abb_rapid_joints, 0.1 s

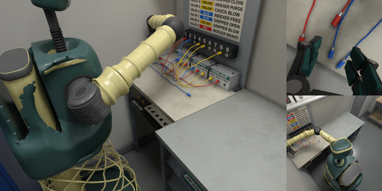R joints 108 -13 73 68 -66 -78 -34, 697 376 951, 0 0 -100, -94 -34 0, 58. Torso joints 577. Base. Camera -24 -911 1585, 35 75 -56, 88 -47 -9
MoveAbsJ [107.5,-12.5,73.4,68.4,-66.1,-78.2,-33.7], vmax, fine, tool0;
g_MoveTo 57.7;
Set_torso [577.5];
Set_base [0.0,0.0,0.0];

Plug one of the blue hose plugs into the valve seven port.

MoveAbsJ [106.9,-12.9,72.7,68.3,-66.3,-77.4,-33.8], vmax, fine, tool0;
g_MoveTo 23.7;
Set_base [0.1,0.0,0.0];
